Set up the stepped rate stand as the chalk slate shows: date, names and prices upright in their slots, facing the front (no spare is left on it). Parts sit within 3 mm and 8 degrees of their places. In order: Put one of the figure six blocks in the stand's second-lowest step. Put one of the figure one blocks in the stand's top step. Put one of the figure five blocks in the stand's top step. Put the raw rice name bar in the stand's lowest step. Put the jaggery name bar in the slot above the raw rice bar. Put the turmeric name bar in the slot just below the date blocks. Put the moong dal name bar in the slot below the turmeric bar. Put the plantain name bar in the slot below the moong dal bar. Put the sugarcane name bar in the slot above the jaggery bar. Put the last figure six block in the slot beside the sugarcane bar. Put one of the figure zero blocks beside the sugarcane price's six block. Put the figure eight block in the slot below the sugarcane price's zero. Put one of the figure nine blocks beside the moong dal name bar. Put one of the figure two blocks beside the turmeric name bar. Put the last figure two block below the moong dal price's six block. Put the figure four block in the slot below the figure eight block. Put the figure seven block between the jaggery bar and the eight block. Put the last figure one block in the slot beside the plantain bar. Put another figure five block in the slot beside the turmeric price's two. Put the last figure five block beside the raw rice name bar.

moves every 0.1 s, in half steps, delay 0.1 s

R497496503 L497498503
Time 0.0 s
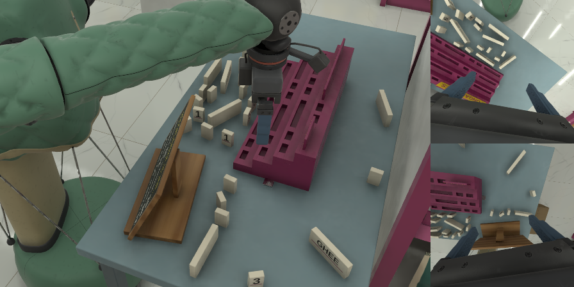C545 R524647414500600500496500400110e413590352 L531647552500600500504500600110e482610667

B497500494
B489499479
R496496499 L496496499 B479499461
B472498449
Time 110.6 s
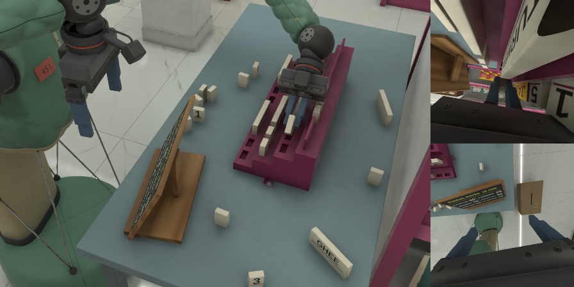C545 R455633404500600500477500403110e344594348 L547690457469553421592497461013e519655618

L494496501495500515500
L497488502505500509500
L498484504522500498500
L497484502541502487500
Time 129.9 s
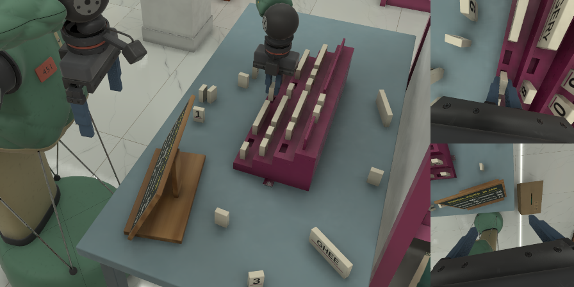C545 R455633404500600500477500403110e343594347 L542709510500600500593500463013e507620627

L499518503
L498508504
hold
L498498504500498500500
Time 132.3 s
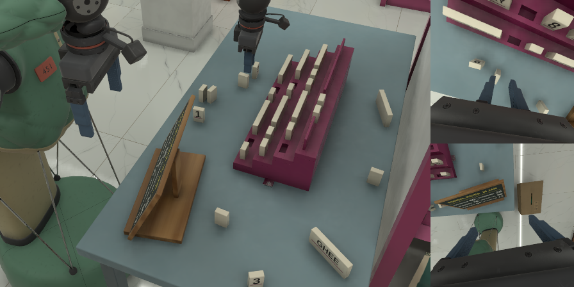C545 R455633404500600500477500403110e343594347 L525701531500600500462500407030e496628653

L484524516500522500500
L492520507
hold
hold
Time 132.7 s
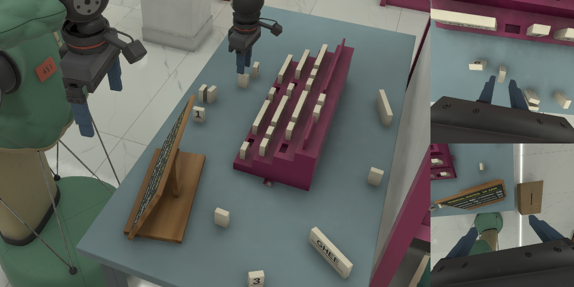C545 R456633404500600500477500403110e344594347 L523705533500600500453500412030e495630655

hold
hold
hold
L499510503500496500500
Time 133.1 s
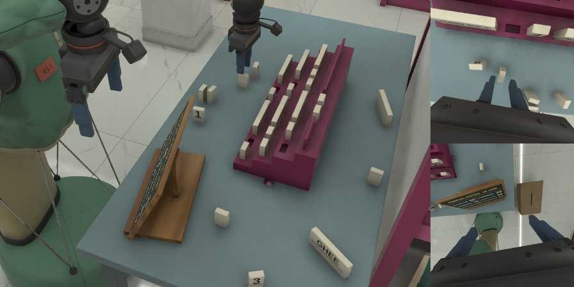C545 R455633404500600500477500403110e343594347 L523705533500600500453500412030e495630655

L502524503500494500500
L500538504
L499542503
L498536501e513516490
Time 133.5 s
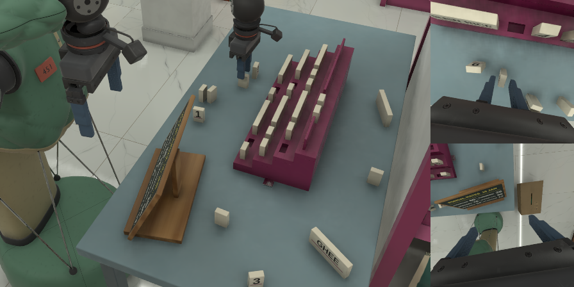C545 R456633404500600500477500403110e344594347 L523712533500600500456500410030e496633654

L498524501500500500470e509508492
L498512501
hold
hold
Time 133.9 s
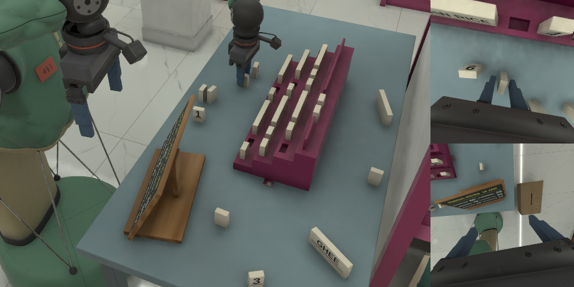C545 R455633404500600500477500403110e343594347 L523715533500600500456500410013e497634654

hold
hold
L499494503
L499476503
L501454502500496500500
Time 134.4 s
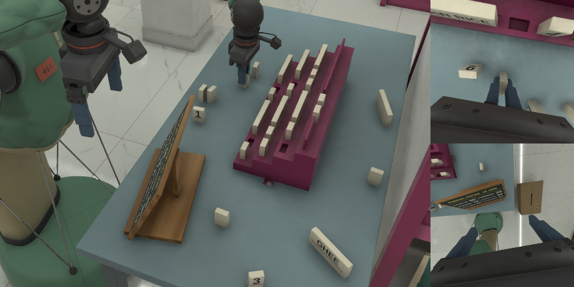C545 R456633404500600500477500403110e343594347 L524715533500600500456500410013e497634654

L516432493500482500500
L536424483500464500500e506464475
L547442477500440500500e512464465
L551466477500422500500e516472460
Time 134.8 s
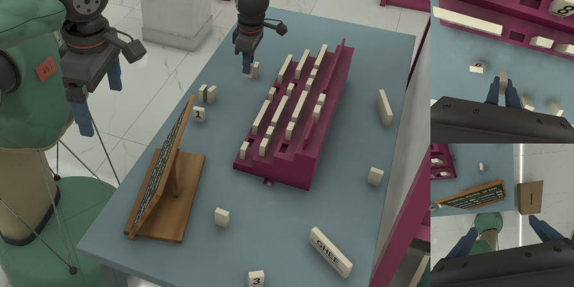C545 R455633404500600500477500403110e343594347 L529702531500600500473500404013e497627650

L553480475500412500500e519478458
L554484477499410498500e520478455
L551486477499412498500e520482455
L552486478499412498500e518478452
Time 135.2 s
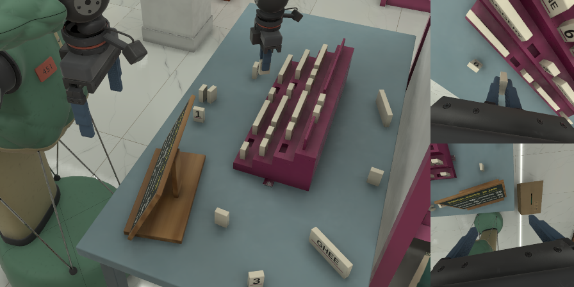C545 R456633404500600500477500403110e343594347 L540698526499600500535500406013e500622643

L551484477500410500500e519480449
L551484477500414500500e519482449
L556492476500424500500
L552498478499442498500
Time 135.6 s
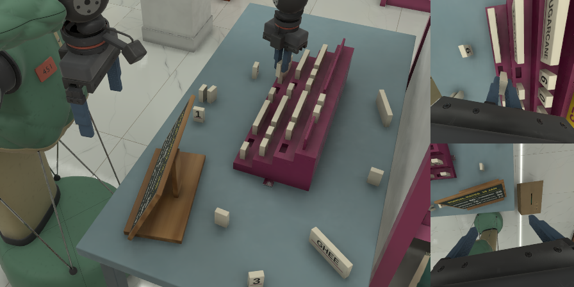C545 R455633404500600500477500403110e343594347 L551696520499600500583500445013e503617633

L536512486499466498500
L515520494
L503516501
L499504503500500500500
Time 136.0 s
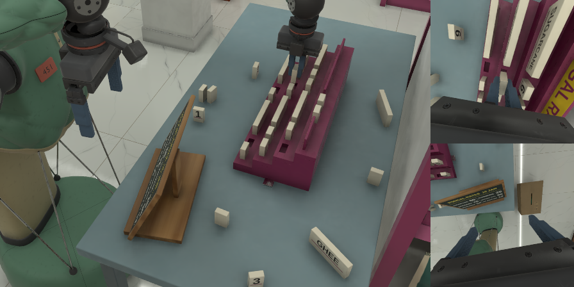C545 R456633404500600500477500403110e343594347 L558699517500600500593500463013e505618630

hold
hold
hold
hold
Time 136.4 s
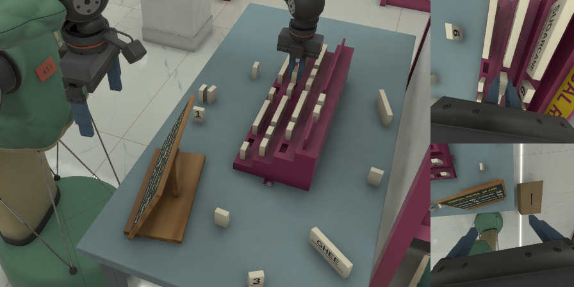C545 R455633404500600500477500403110e343594347 L558699517500600500593500463013e505618630

L498502501
L498506501
L498516501
L498522501
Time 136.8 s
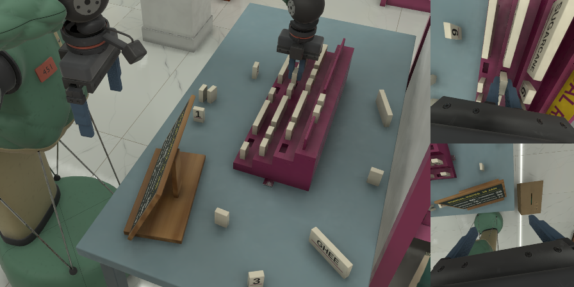C545 R455633404500600500477500403110e343594347 L558701517500600500593500463013e505619629

L498522501
L498518501
hold
L498502504
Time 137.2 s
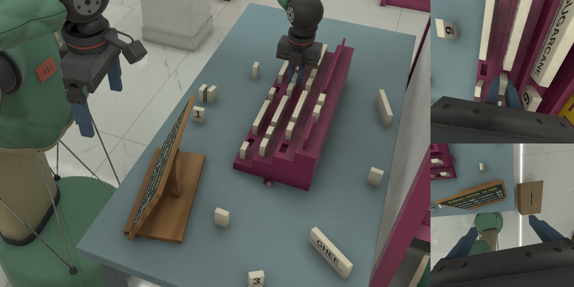C545 R456633404500600500477500403110e343594347 L558705517500600500593500463013e506621629

hold
hold
L499498503500500500514
hold
hold
